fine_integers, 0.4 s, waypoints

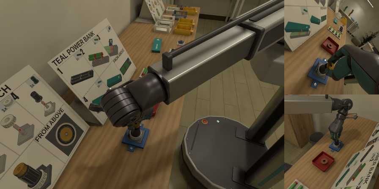R 465 520 885, 0 -1 -100, 6 -100 1, 20, tips 17 29 123, 24 62 123, 7 66 124, -8 28 64, -18 31 56. Camera 295 843 1358, 30 -67 -68, -91 -42 1
46509,52009,88477,31336,1010,42,2024,1692,2858,12266,2421,6210,12279,693,6553,12375,-831,2830,6425,-1751,3115,5560

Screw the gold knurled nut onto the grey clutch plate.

46330,51921,88477,27937,14336,107,3181,1589,2249,12212,2424,7248,12301,646,7232,12385,-869,2829,6792,-1756,3115,5828
